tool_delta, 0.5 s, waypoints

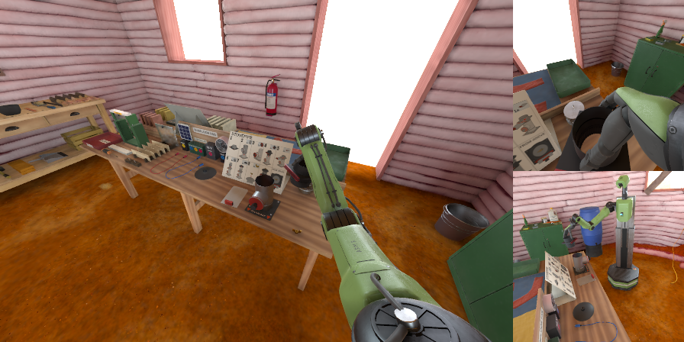R 218 422 630, -25 88 41, 96 18 21, 95, tips 14 -9 124, 21 102 125, 4 101 126, -12 97 122. Base. Head -26 36. Camera 732, 0 59 81, 100 0 0

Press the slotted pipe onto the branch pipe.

R549374545519496437485t501549500i499472503m500479499r502492501 B500500500
